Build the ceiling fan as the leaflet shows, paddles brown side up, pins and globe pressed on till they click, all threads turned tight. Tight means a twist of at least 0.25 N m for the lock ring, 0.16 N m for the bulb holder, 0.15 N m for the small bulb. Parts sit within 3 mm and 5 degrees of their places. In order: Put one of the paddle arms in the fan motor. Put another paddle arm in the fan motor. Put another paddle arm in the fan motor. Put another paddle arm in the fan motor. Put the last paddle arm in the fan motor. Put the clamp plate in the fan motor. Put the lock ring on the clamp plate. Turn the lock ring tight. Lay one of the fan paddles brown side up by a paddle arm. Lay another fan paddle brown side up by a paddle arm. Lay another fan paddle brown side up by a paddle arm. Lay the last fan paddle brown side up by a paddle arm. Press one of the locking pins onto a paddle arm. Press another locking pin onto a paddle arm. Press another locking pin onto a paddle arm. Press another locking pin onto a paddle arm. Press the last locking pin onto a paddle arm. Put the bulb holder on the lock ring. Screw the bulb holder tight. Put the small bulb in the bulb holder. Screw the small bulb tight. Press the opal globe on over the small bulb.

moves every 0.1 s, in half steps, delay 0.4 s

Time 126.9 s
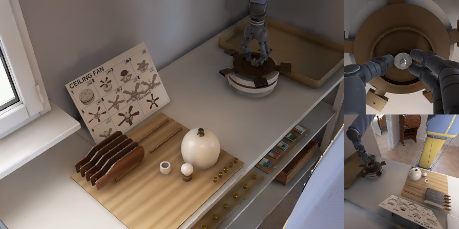C542 R585766641503600498579496439027t500475677i515524678m485524679e654641570

R502498496500524500500m500487496
R502498496500552500500
R502498496500576500500
R502498496500592500500e492520503
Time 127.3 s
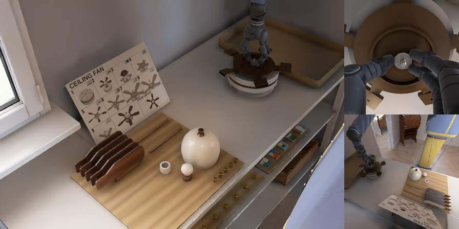C542 R585766641503600498583496444025t500476676i515523678m485524678e654641570

R502498496500600500500
R502498496500600500500
R502498496498598500500
R500498496498598500500
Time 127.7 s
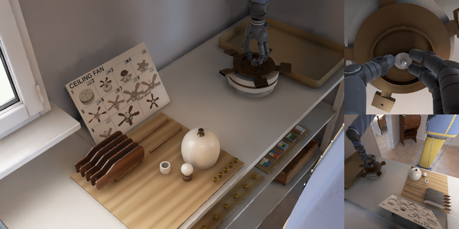C542 R585766641503600497566496425025t500476677i515523678m485524678e655643569

R499498494500598500500
R499498494500598500500
R500498496498596500500e500518498
R498498496498596500500
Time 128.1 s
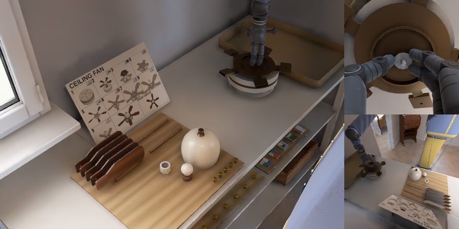C542 R586766641500600496488496401024t500476677i515522678m485524678e658647569

R498498496500594500500
R498498496500594500500
R498498496500592502500
R498498496500594502500e502516500
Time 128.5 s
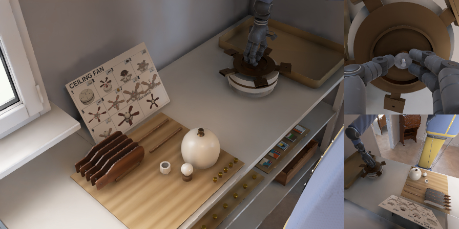C542 R586766640497600497424496435024t500476677i515523678m485524678e662650568

R498498496500592500500
R498500496500578500500
R498500496500560500500i500494498m500493498
R498500496500554500500t500510496i500497499m500496499
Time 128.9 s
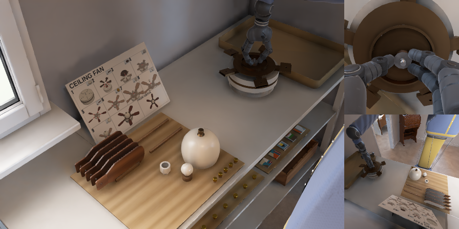C542 R586766640497600499400497491024t500476677i515522678m485523678e665654567

R498500496500552500500t500506498i500499500m500499500
R498500496500552500500t500505498i500501500e490506501
R498500498500552500500
R498502498500552500500
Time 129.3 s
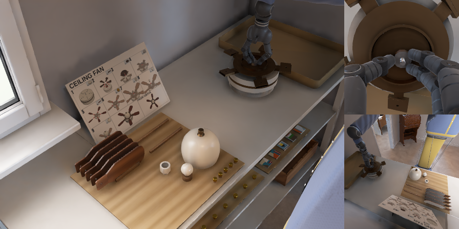C542 R586766640497600502416496555021t500477677i515520677m485520677e666656567

R498502498500548500500e488508501
R496502496500532500500i500498500
R494500497m500498500
hold
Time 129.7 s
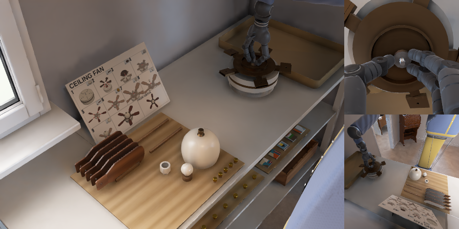C542 R586766640498600503444496583022t500476676i515521677m485521678e667657566

hold
Rt500503500i500498500m500499500
Rt500501500i500499500m500500499
Rt500499500i500501500m500501500
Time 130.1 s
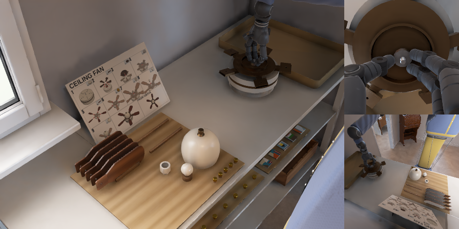C542 R586766640498600503465497594024t500476676i515523677m485521678e666657566

Rt500498500i500503500m500503500
Rt500497499i500505500m500504500
Ri500503500
Ri500501500m500502500
Rt500499500
hold
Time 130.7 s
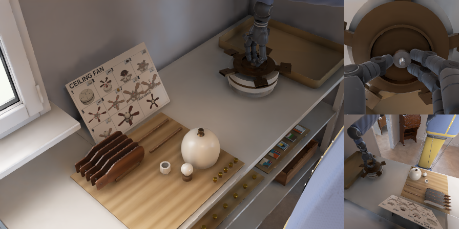C542 R586766640498600503465497594028t500473677i515524678m485523678e666657567

hold
Rt500499501
hold
R500498498
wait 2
R502498498502472500500
R502498498502442500500e494494503
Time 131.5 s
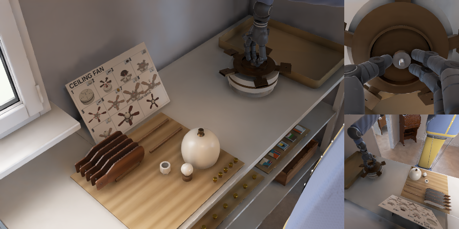C542 R585766640498600503465497594033t500471676i515527678m485525678e666657567

R504498498500424500500
R502498498500412500500
R502496498502408502500e490492505
R500496498502408502500
R502498498500408500500
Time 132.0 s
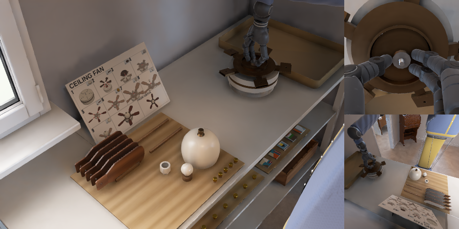C542 R586766640498600503446496584033t500471676i515527678m485525678e666656567

R500498498500408500500e476490506
R498498500500408500500t500501500
R500498500500408500500
R500498498500412502500t500504500i500496500m500495500
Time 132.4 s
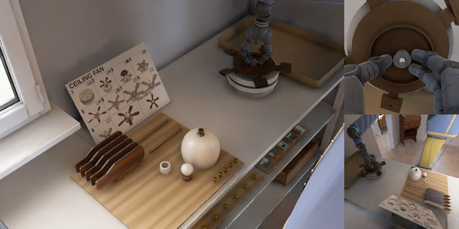C542 R586766640496600501405496532033t500471676i515527678m485525678e666653567

R500500498502432502500t500504500
R500500498502452500500t500504500i500496500m500495500
R500500496500476500500t500500501i500501500m500501500
Rt500503499i500496499m500497499
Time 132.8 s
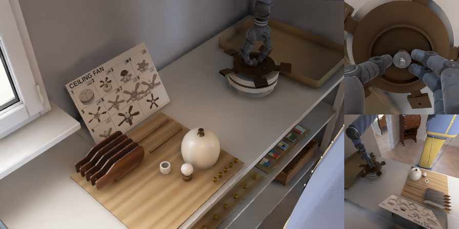C542 R586766640497600498407496463032t500472676i515527678m485525678e662651568

Rt500509497i500492497m500492497
Rt500515494i500487495m500487495
R500498496500508500500i500488496
R500498496500530500500i500488497m500487496e492504501
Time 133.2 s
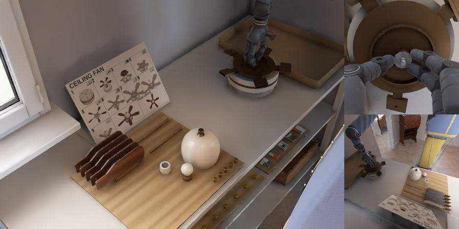C542 R586766641498600497427496432026t500475676i515525678m485522678e661649568

R499498494500552500500i500489497
R499498494500570500500
R502498496500578500500t500514495m500489496
R502498496500566500500
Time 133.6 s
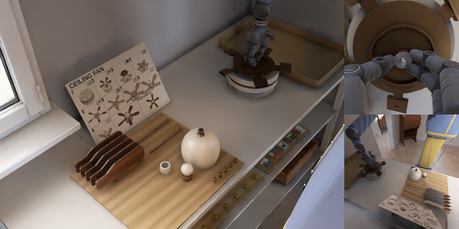C542 R586767641497600497424496435022t500477675i515523677m485521677e661650568

R500500496500552500500
R499502494500546500500t500511496i500493498m500493498
R499504492500546500500t500507498i500498500m500499500
R499504492500546500500t500503500i500501501m500503502e494510501
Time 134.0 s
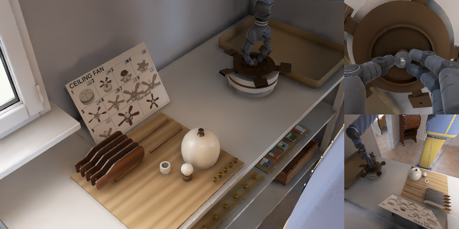C542 R586766641496600499402496478022t500477675i515522677m485520677e664651568

R499506492500544500500e494510501
R497506494500544500500t500501500i500502501e492514501
R498504496500540500500m500499500
R498504496500524500500
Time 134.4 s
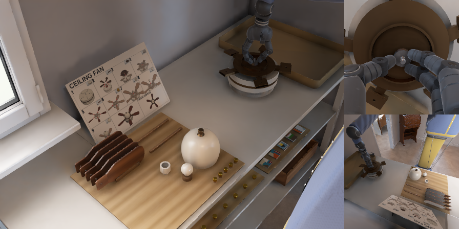C542 R586766641496600500400496508018t500478675i515520676m485517676e665653567

Ri500502501
hold
hold
R500504498500522500500
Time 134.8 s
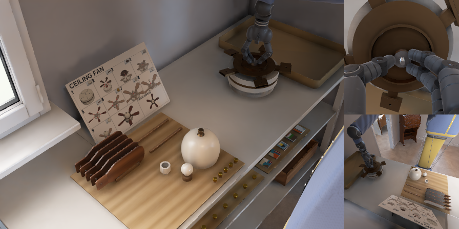C542 R586766640497600502408496540021t500477675i515521676m485520678e666654567

R500504496500544500500
R497504494500560500500
R495502494500568500500i500499500
R495502494500562500500e488512501
R495500494500548502500
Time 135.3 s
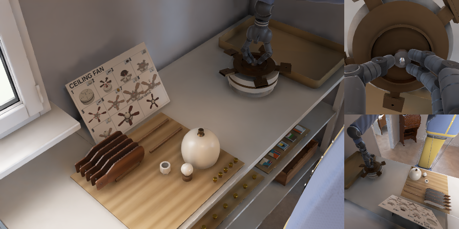C542 R586766640497600502412496547022t500476675i515521677m485520678e666654567

R496500496500540502500
R498500496500540500500t500506499i500498500m500497499
R498498496500540500500t500507498i500497500
R498498496500540500500
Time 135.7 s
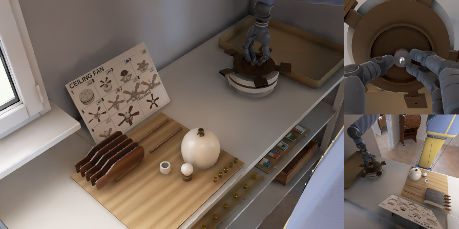C542 R586766640498600503441497580024t500475676i515524677m485520678e666656567

R496500496500538500500t500509497i500495498m500495498
R496498496502536500500
R496498498502524500500t500510497i500494498m500493498
hold
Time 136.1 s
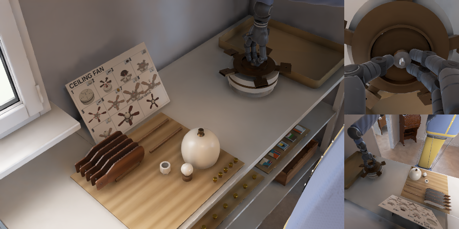C542 R586766640498600503467496594025t500475676i515523678m485521678e666657567

Rt500511496i500493498
hold
Rt500513496i500492498m500493498
R492498499500510502500t500514496i500491498e488500503
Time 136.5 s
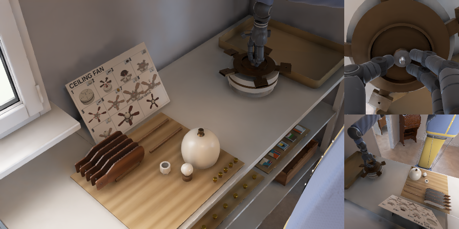C542 R586766640500600504489496599024t500475676i515523677m485520677e666658566

R492498497500520502500t500515495i500491497m500492497
R492498497500522500500i500490497
R492500499500522500500t500516494m500492497
R492500499
R494500499502506502500t500517494i500489497m500490497
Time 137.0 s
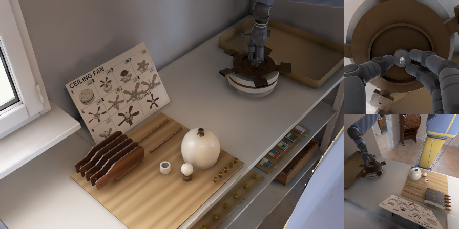C542 R586766640500600504490496599023t500475676i515523677m485519677e666658567

Rt500518493i500488496m500489496
hold
R494500501500502500500t500519493i500487496m500488496
R498500498500510500500
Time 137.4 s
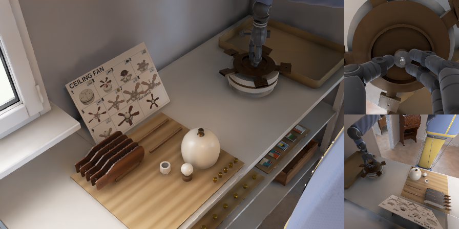C542 R586766639500600503505497600023t500476676i515523677m485519677e665658567

R500500498502518500500t500521491i500486495m500487495
R500500498502514500500
hold
hold
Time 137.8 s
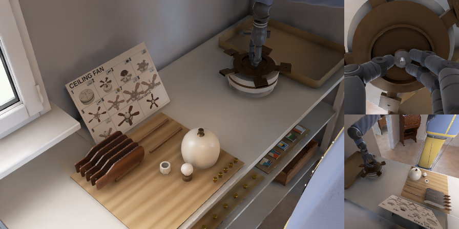C542 R586766639500600504506496600022t500476676i515522677m485519677e665658567

R500500498500512502500t500518493i500488495m500486495
R500500500500520502500t500514495i500490497m500489496
R502502500500514500500t500510497i500494498m500492497
R502502498t500506498i500499500m500496499
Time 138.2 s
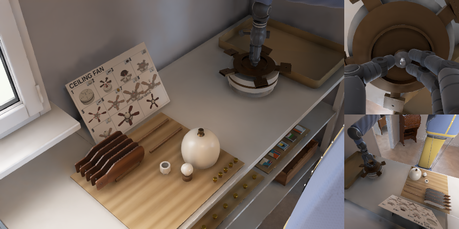C542 R586766639501600504514496599021t500477675i515522677m485520677e665659567

Rt500503500i500502501m500500501
Rt500502500i500502501m500501501
Rt500502500
Rt500501500i500499500m500499500
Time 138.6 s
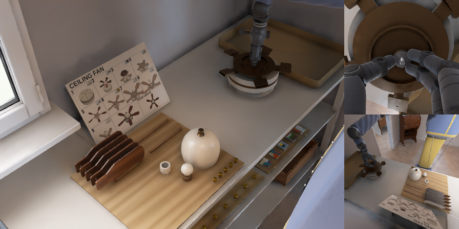C542 R586766639500600503522497597019t500478675i515520676m485518677e665659567

Rt500500499i500500499m500500499
Rt500498500i500501500m500502500
Rt500497500i500503500m500504500
hold
Ri500503500
hold
R502494496
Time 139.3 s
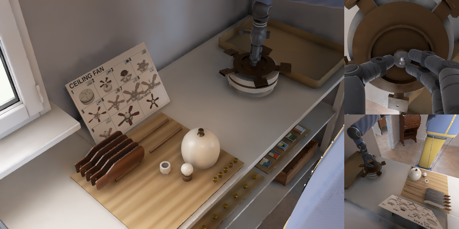C542 R586766640500600503523497597023t500475675i515522676m485520677e665659567

R500476496
R495454494502498500500t500497501i500499501m500498501e496472504
R480440480502486500500i500492501m500497501e493446509
R462438459500470500500e485436511
R445460443500456500500i500496500m500496500e479444510
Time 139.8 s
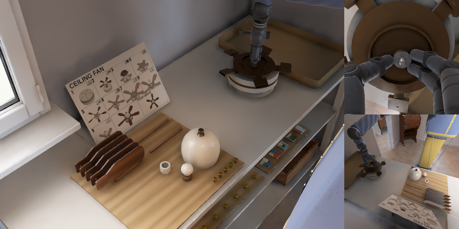C542 R586767640501600503523497597028t500473675i515525677m485523677e665659566

R436484433500446498500t500504499i500499499m500497499e469468509
R434498432498444498500t500515496i500492497m500489496e466480505
R434502430498444500500t500506500i500499500m500499500e461466509
R434500432498444500500t500500501m500499500e457460508
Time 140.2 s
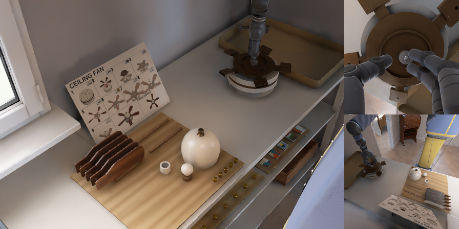C542 R582756636500600504512496599027t500471676i515520678m485521678e666649567

R434496430498444500500t500507498i500493498m500493498e456480506
R434496430498446500500t500502501i500501501m500502501e458496506
R432498430500444500500e456500506
R434500432500444500500t500501500i500499500m500501500e452500504
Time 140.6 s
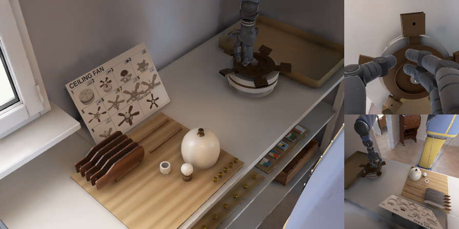C542 R567755621499600504471496596011t500480674i515515676m485514676e660640569

R434500432498446500500t500500501i500502501m500503501e450500504
R434498430498444500500t500500501i500502501e446494503
R434498430500444500500
R432498430500446500500
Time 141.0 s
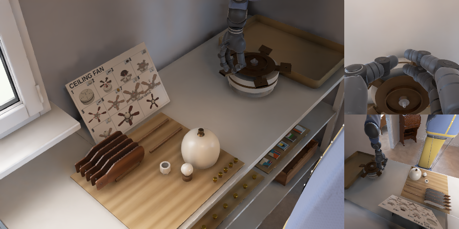C542 R552755606498600503433497574011t500481676i515515677m485515677e651636570

R434498432500446500500
R434498430500444500500e436494498
R434498430498444500500
R432498430500444498500
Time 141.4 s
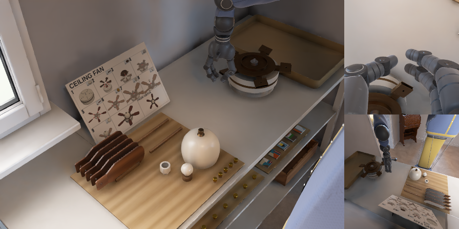C542 R538756592498600502408497540013t500481677i515517678m485517678e640635571

R432498432500444500500
R434498432500446500500e431494490
R434498432500446500500e425488487
R434498430500444500500
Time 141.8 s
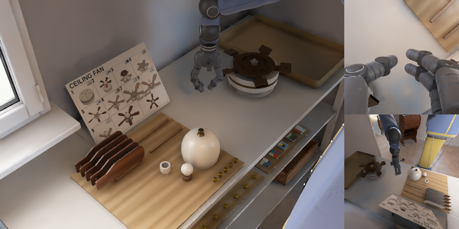C542 R523756577498600501400498499014t500481677i515517678m485517678e626633570

R434498432500444500500
R434500430500444500500
R434498432500446500500e424494477
R434500432500446500500e421488473
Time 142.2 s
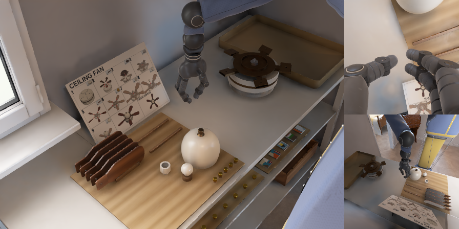C542 R508756562498600500410498457014t500481677i515517678m485517678e610631568

R432498430500444500500
R432498430500444500500
R434498432500444500500
R436498431500446500500e420492459
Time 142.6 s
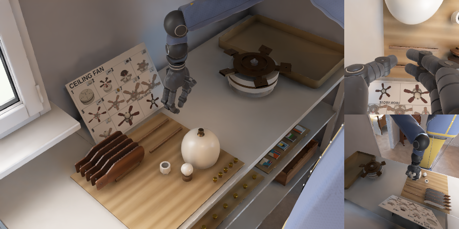C542 R493757548499600499435499424014t500481677i515517678m485517678e593629563

R434498430500444502500e422492457
R434498432500444502500e428506458
R434500432500444500500e426514454
R434500430500446500500e425502448
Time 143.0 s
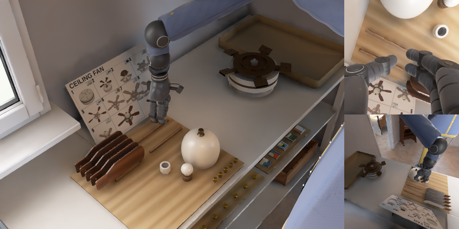C542 R478757533500600499473499404014t500481677i515517678m485517678e575627555

R432498430500446502500
R434498432500444502500
R434500432500444502500
R440508435502450502500
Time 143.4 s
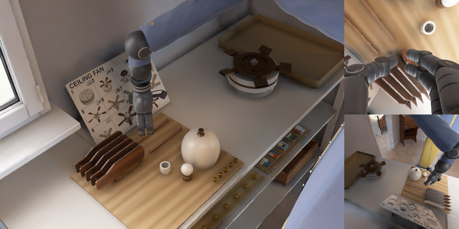C542 R463758518500600499516499401014t500481677i515517678m485517678e559627545

R447514442502456500500
R467524463500472500500
R484530483500486502500e476520476
R498520496
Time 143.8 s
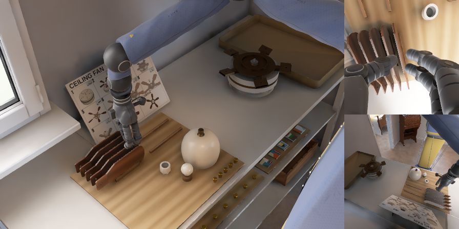C542 R450758505501600498551498414014t500481677i515517678m485517678e542625532

hold
hold
hold
R500516496
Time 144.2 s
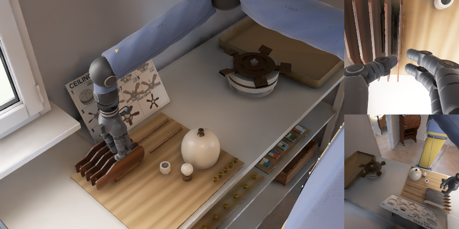C542 R440764495501600499573499432014t500481677i515517678m485517678e533627523

R500534496
R502542496
R502538498500502500500
R502530498
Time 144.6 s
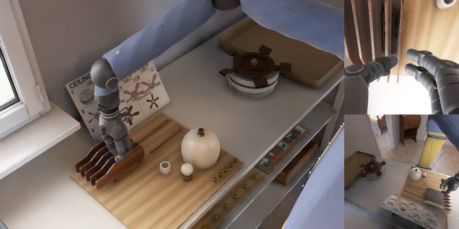C542 R440764495500600499573499432014t500481677i515517678m485517678e533627523

R502518498
R502512496
R502510496
R500506496
